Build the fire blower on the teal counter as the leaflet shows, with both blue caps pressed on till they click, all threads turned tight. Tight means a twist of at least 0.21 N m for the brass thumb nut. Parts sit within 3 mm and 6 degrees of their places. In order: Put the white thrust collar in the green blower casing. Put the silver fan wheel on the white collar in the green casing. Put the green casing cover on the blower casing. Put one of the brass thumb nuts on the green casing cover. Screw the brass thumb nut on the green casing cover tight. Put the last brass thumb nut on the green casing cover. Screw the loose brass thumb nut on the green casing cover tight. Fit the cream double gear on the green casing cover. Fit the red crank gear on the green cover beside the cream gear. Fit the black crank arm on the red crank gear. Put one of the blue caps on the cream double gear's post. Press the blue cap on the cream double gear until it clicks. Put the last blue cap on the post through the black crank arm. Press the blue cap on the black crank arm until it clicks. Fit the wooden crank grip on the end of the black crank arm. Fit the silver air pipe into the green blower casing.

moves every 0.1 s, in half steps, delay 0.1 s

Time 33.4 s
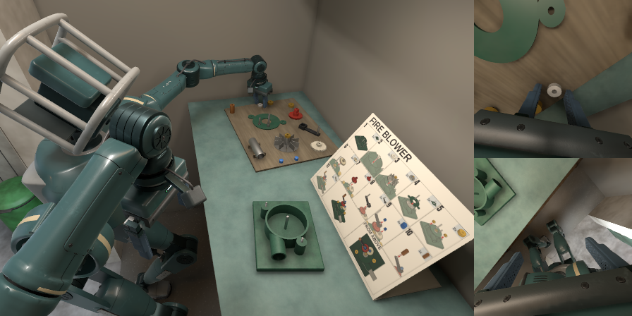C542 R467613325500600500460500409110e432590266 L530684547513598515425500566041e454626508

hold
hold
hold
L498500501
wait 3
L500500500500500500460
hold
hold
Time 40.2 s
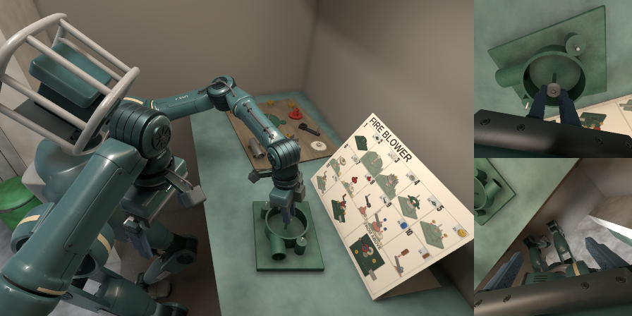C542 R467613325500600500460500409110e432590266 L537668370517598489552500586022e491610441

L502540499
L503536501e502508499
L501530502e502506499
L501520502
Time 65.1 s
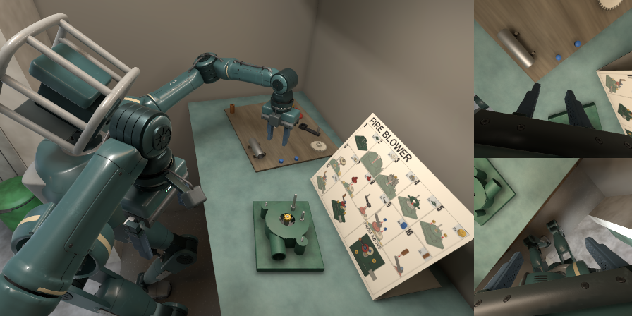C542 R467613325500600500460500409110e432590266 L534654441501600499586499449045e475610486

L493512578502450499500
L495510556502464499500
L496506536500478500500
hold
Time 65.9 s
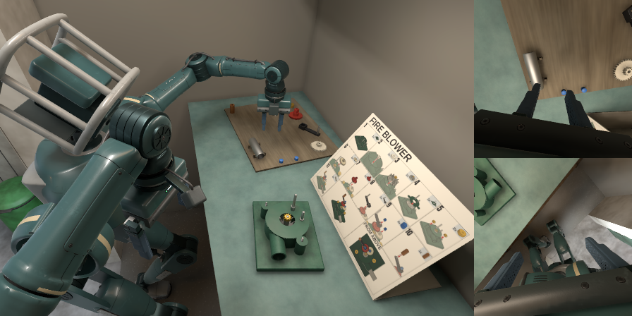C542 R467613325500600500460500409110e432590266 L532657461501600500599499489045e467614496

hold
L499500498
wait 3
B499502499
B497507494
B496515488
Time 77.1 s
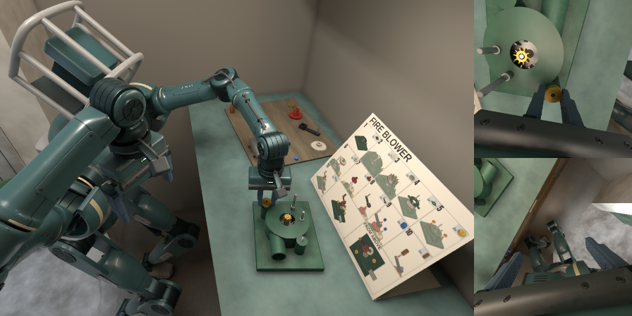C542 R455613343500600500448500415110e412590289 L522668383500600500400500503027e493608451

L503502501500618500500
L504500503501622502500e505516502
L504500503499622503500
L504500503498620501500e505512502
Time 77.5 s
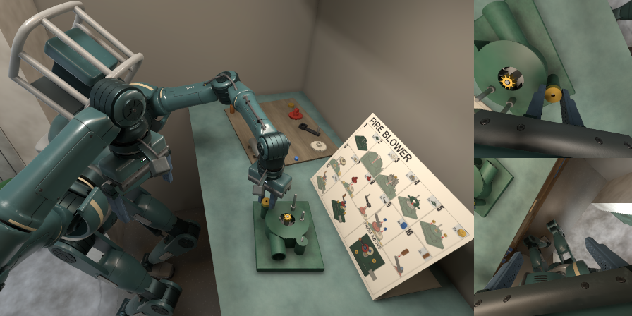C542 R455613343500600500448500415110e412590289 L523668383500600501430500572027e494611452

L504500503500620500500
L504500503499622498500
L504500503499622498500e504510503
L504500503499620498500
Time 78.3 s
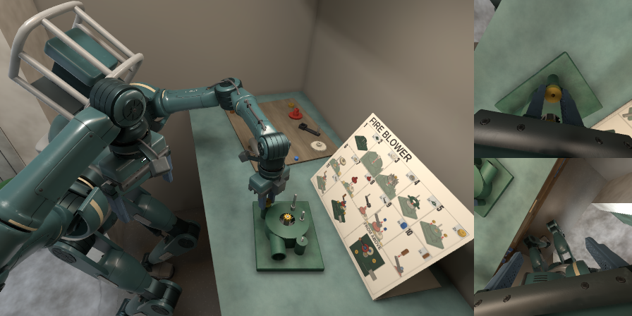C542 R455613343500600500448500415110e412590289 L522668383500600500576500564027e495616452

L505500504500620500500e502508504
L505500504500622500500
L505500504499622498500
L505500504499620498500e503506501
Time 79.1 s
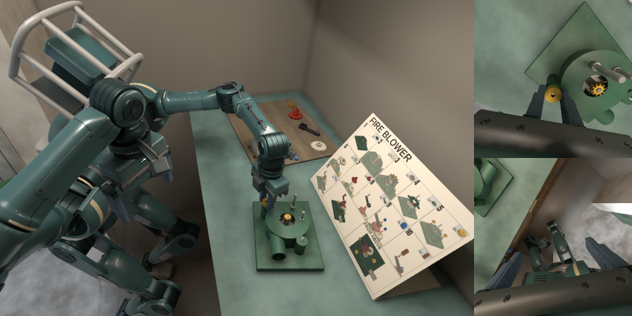C542 R455613343500600500448500415110e412590289 L522668383499600500540500408027e496621453

L505500502499622498500
L505500502497620499500
L505500502497620499500e501502502
L505500502497612499500
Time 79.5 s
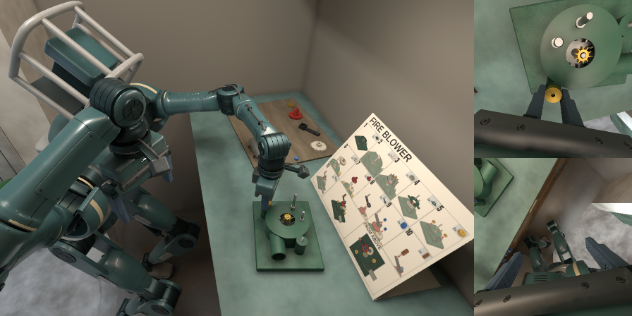C542 R455613343500600500448500415110e412590289 L522668383499600500455500411027e496622452

L505500502499572498500
L504500503499528498500
hold
hold
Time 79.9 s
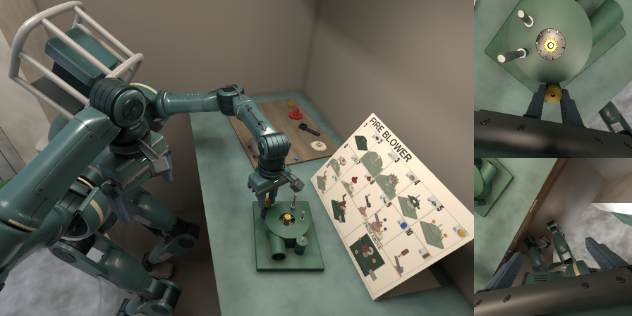C542 R455613343500600500448500415110e412590289 L522668383499600500415500447027e496622452

L505500502500454500510
L505500502500408500508
L503500501500388500500e499490503
L500498500500388500500
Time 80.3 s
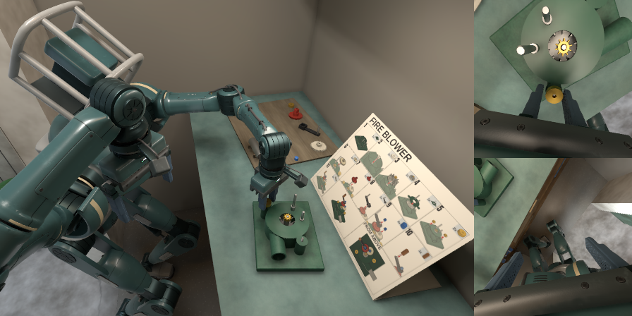C542 R455613343500600500448500415110e412590289 L523668383500600500436499423035e497622453

L500498500500386500500
L500500500500386500500e498490501
L500500500501386502500
L499498498501386502500
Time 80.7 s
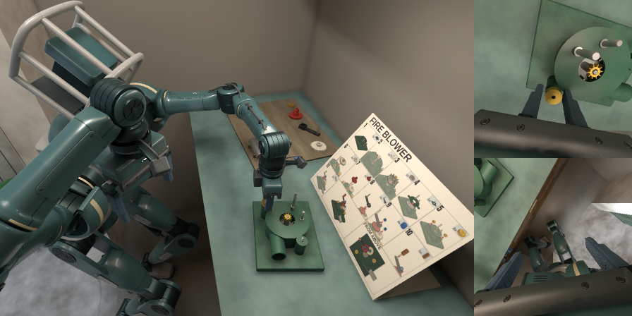C542 R455613343500600500447500415110e412590289 L523668383500600499514499401035e496620453

L500500500503388501500
L500500500502388499500e497488499
L500500500500386500500
L498500501500386500500
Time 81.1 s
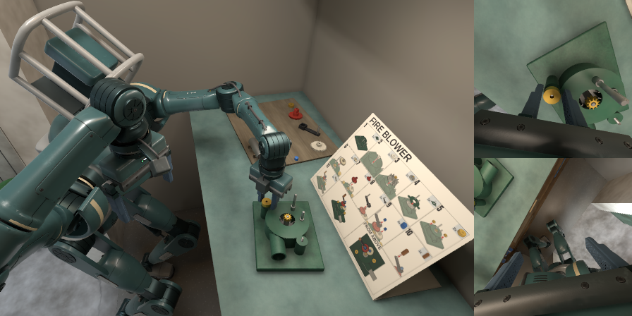C542 R455613343500600500448500415110e412590289 L523668383500600500582500443035e496619453

L500500500500386500500e497490499
L500500500500386500500
L500500500500388500500
L500500500501388502500e497490499
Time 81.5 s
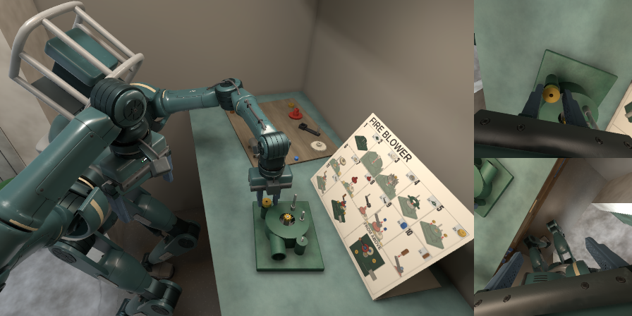C542 R455613343500600500447500415110e412590289 L523668383501600500597499522035e495617453

L500500500501386502500
L500500500500386500500
L500502500500386500500e496488500
L500500500500386500500
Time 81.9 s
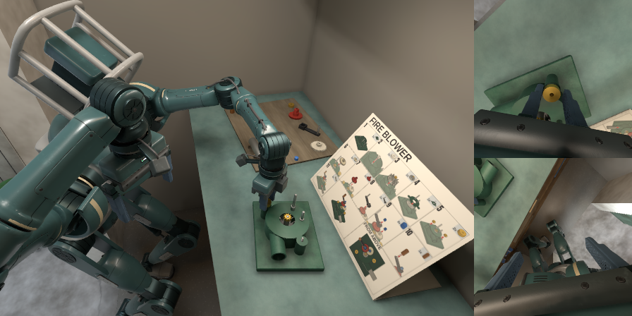C542 R455613343500600500448500415110e412590289 L523668383500600500550499587035e495616452

L498498501500386500500
L500498500500388500500e497488499
L500500500501388502500
L500502500501386502500e495486496
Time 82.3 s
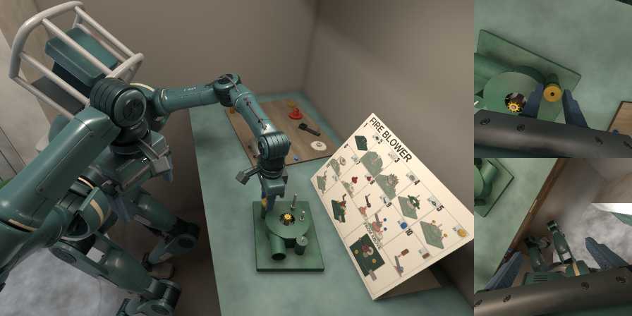C542 R455613343500600500448500415110e412590289 L523668383500600500470500595035e494613452

L500502500500386500500
L500498500502386499500
L498500501500386500500e495484496
L500500500500394500500
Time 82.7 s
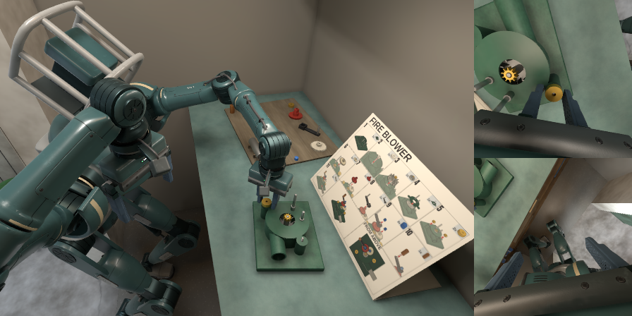C542 R455613343500600500448500415110e412590289 L523668383500600500409499542035e493610452

L500500500500434500500
L500500500500474500500
hold
hold
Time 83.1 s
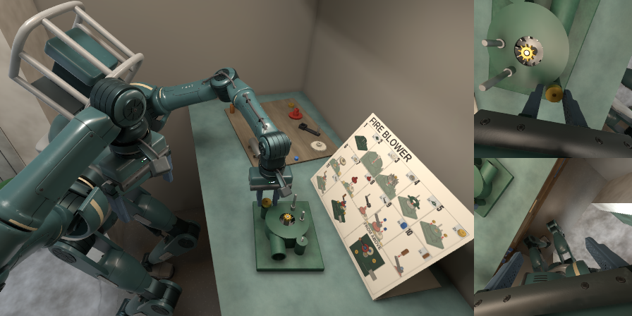C542 R455613343500600500448500415110e412590289 L523668383500600500400500492035e493608451

L500500500500548500465
L499500498500594500500e504510498
L500500500500612500500
L502500499499614498500
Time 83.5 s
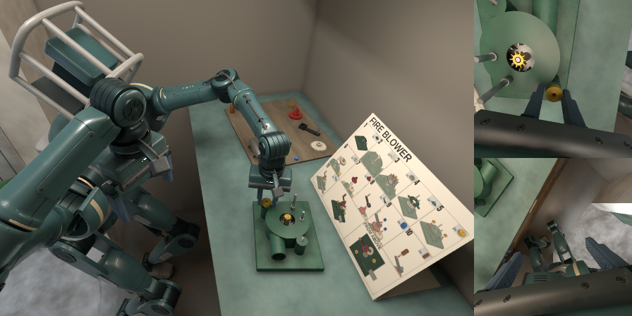C542 R455613343500600500448500415110e412590289 L523668383499600500403499525028e493609451

L500500500500614500500e504512500
L500500500500614500500
L500500500500614500500
L500500500500614500500e503508501
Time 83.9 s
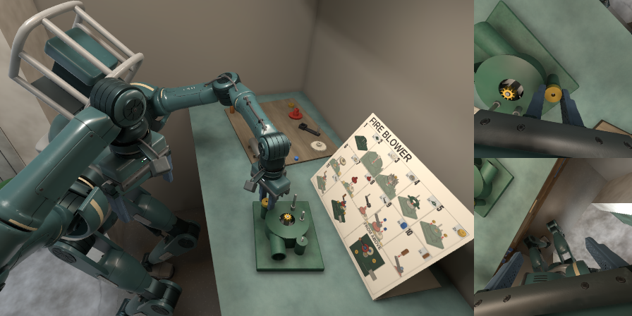C542 R455613343500600500448500415110e412590289 L523668383500600501453499588027e494612452

L500500500500614500500
L498500501500614500500
L498500501500614500500e502508504
L499500503500614500500
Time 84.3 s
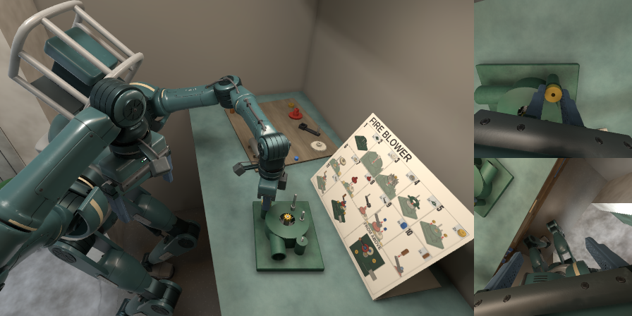C542 R455613343500600500448500415110e412590289 L523668382501600501533499594027e495615452

L499500503500614500500
L499500503500614500500e504508503
L499500503500612500500
L502500504500614500500
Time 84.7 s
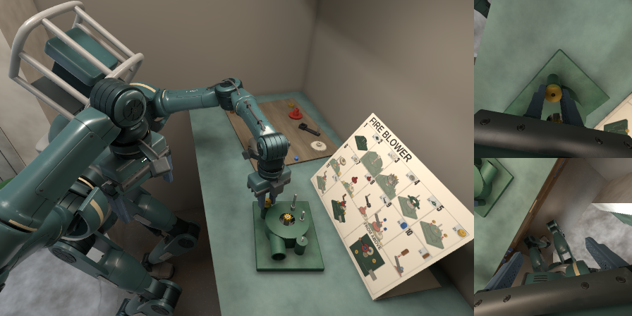C542 R455613343500600500448500415110e412590289 L523668382501600500592499539027e495617452

L502498504500614500500e502508504
L502498504500612500500
L502498504502612499500
L504498503500614500500e500502500
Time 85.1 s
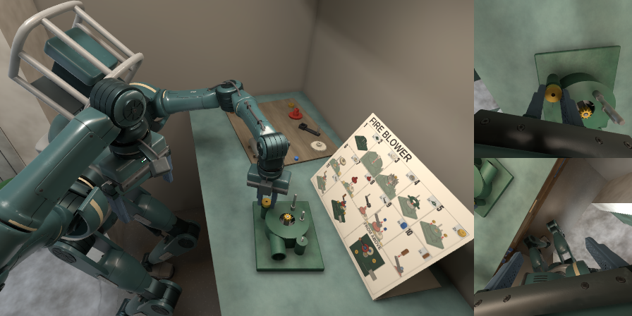C542 R455613343500600500447500415110e412590289 L522668382501600499591499459027e496619453

L504498503500614500500
L504498503501614497500
L504498503499612498500
L504498503499612498500e501500502
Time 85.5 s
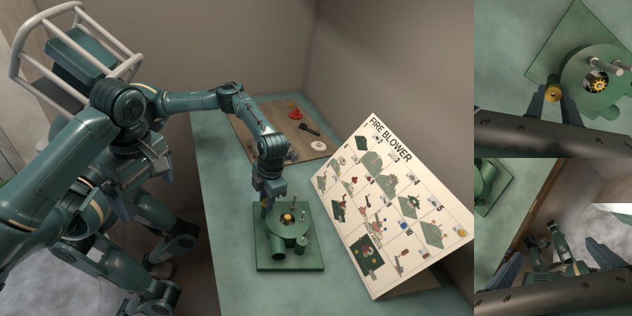C542 R455613343500600500448500415110e412590289 L522668382500600500531500405027e496621453

L505498502499614498500
L504498500499614498500
L504498500499614498500
L504498500499604498500e500500500
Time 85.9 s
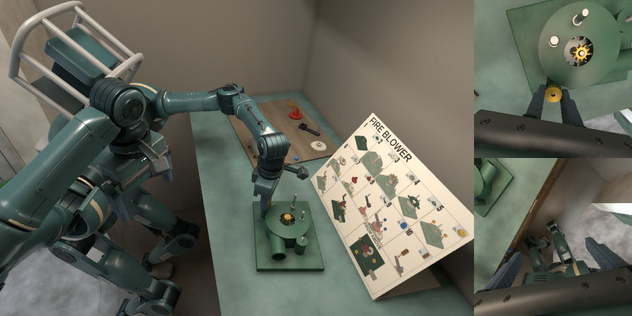C542 R455613343500600500448500415110e412590289 L522668383500600500451500413027e496622452

L504498500499566498500
L504498498499526498500
hold
hold
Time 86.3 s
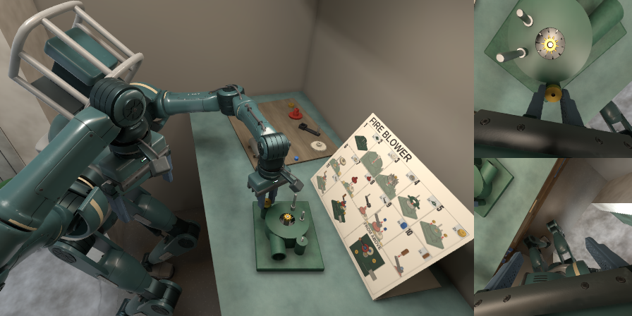C542 R455613343500600500448500415110e412590289 L522668383500600500415500447027e496622452

L504498498499454498510
L504498498499408498508
L502500499500388500500e498490501
L500500500500386500500
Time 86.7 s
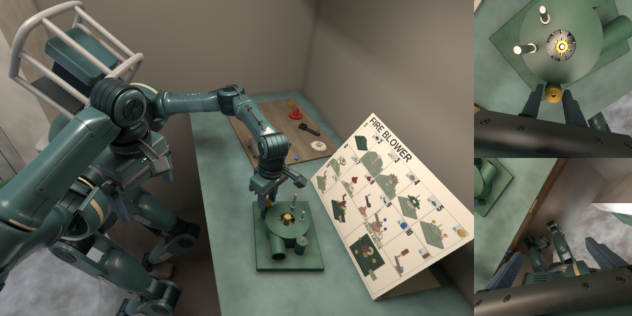C542 R455613343500600500448500415110e412590289 L523668383500600500435500424035e496622452

L500500500500386500500
L500500500500386500500
L500500500500386500500e498490501
L500500500500388500500
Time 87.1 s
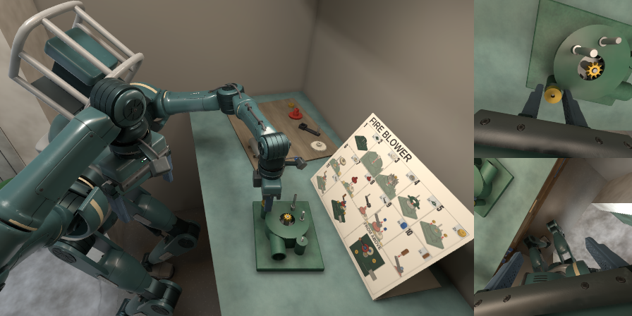C542 R455613343500600500448500415110e412590289 L523668383500600500512500401035e496621452

L500500500500388500500
L498502501500386500500e498490501
L500500500500386500500
L500498500500386500500
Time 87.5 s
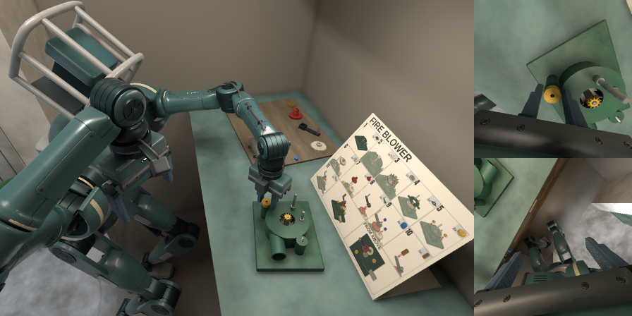C542 R455613343500600500448500415110e412590289 L523668383501600500581499442035e496619453

L500500500500386500500
L500500500500386500500e497488499
L500500500500388500500
L500500500500386500500
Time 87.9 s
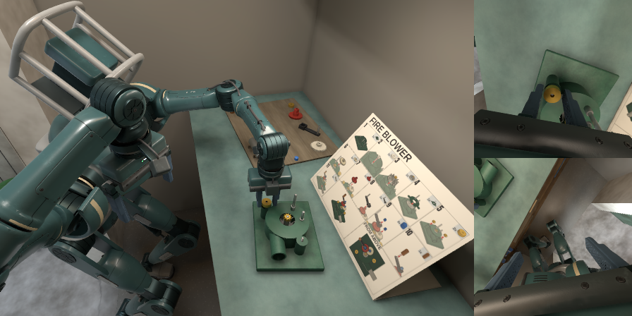C542 R455613343500600500448500415110e412590289 L523668383501600500599499510035e496617453

L500502500500386500500e497492499
L500500500500386500500
L500498500500386500500e496486497
L498500501500388500500
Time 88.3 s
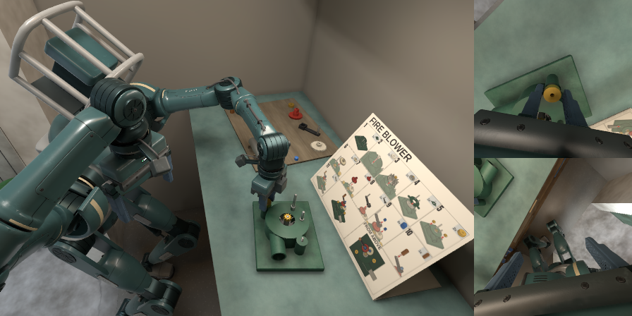C542 R455613343500600500448500415110e412590289 L523668383501600501559499581035e495616452

L500500500500388500500
L500500500498386501500e496486497
L500500500500386500500
L500500500500386500500
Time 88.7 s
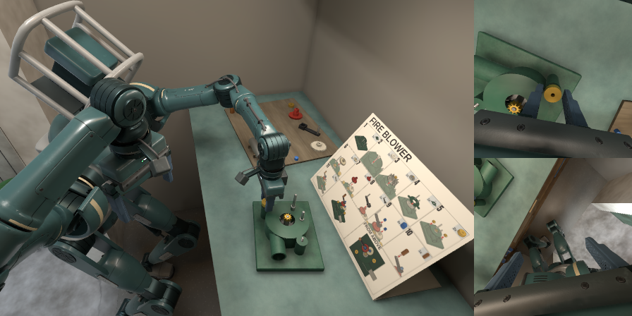C542 R455613343500600500447500415110e412590289 L523668383500600501471499596035e494613452

L500500500500386500500e496488497
L500500500500386500500
L499500498500386500500
L500500500500394500500e495484498
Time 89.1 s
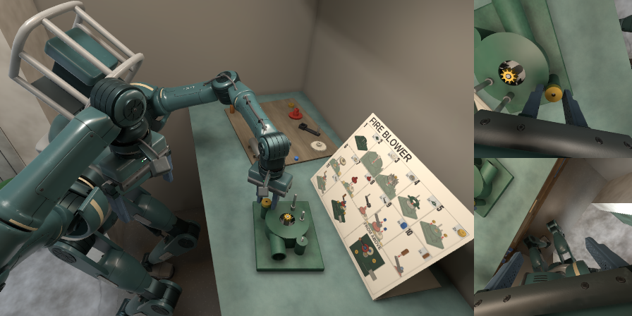C542 R455613343500600500448500415110e412590289 L523668383500600501410500543035e493610451

L500500500500434500500
L500500500500474500500
hold
hold
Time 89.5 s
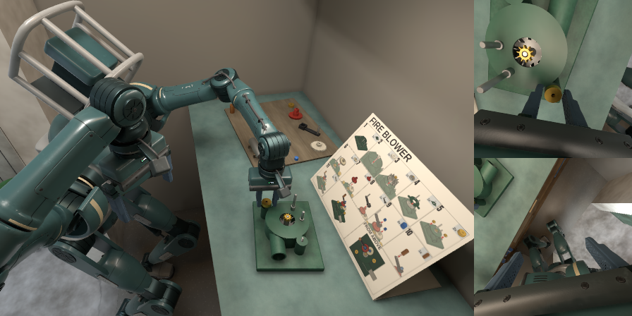C542 R455613343500600500448500415110e412590289 L523668383500600500400500494035e493608451

L498500501500548500465
L500500500500594500500
L500500500500614500500e504512503
L500500500500614500500
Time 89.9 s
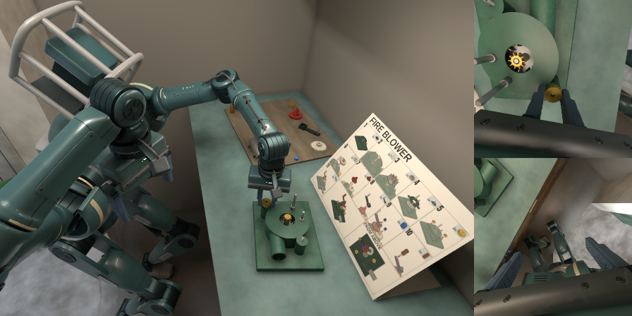C542 R455613343500600500448500415110e412590289 L522668383500600500401500516028e493610451

L500500500500614500500
L500500500498614501500e505514502
L500500500500614500500
L500500500500614500500e502508504
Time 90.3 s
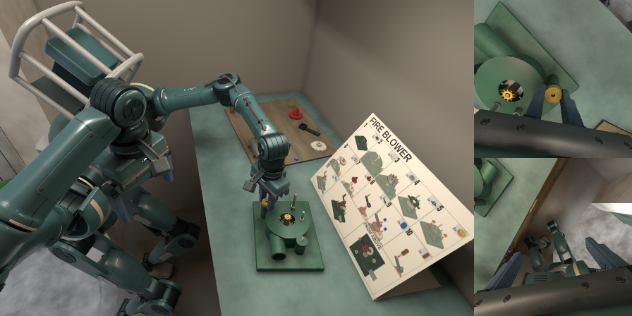C542 R455613343500600500448500415110e412590289 L523668383500600501454499589027e494613452

L501500502500614500500
L501500502500614500500
L501500502500612500500e503508501
L501500502500614500500
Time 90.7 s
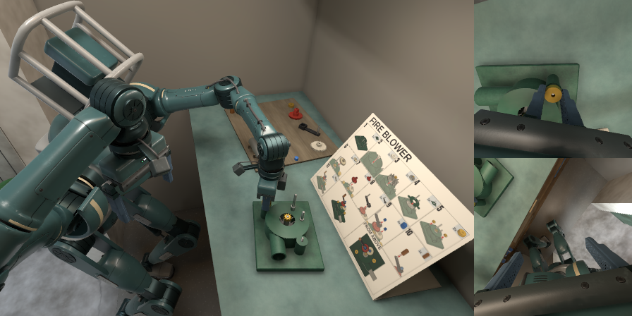C542 R455613343500600500448500415110e412590289 L523668383501600501534499594027e495615452

L501500502500614500500
L501498502500614500500e502506504
L501498502500614500500
L501498502500614500500
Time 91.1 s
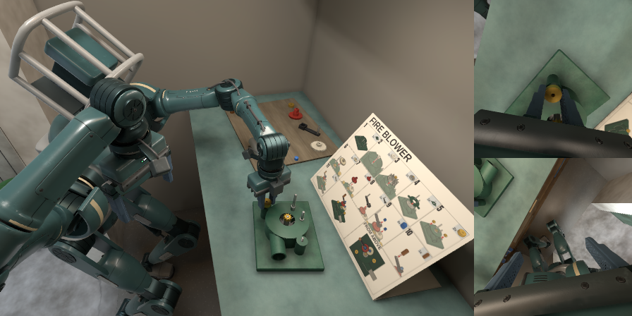C542 R455613343500600500448500415110e412590289 L522668382501600500592499538027e495617452

L501498502500612500500e502508504
L501498502500612500500
L501498502500612500500e501504502
L503498501500614500500
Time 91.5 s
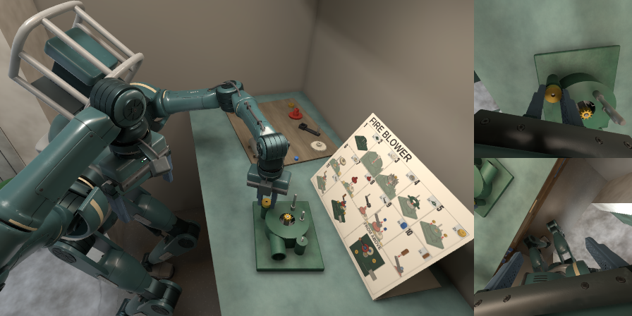C542 R455613343500600500448500415110e412590289 L522668382501600500591499458027e496619453

L503498501500614500500
L503498501500612500500e500504500
L503498501500612500500
L503498501499614498500
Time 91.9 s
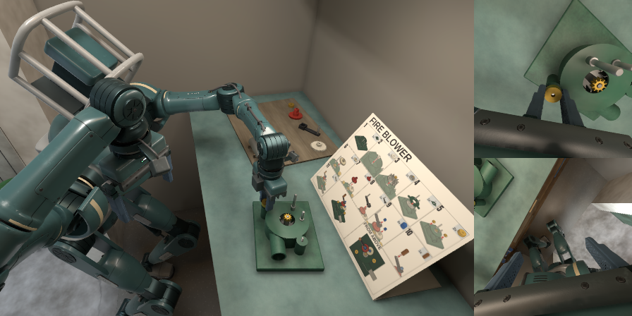C542 R455613343500600500448500415110e412590289 L522668383500600500530500405027e496621453

L503498501499614498500e501504502
L503498501499614498500
L503498501500614500500e499498498
L503498501500606500500
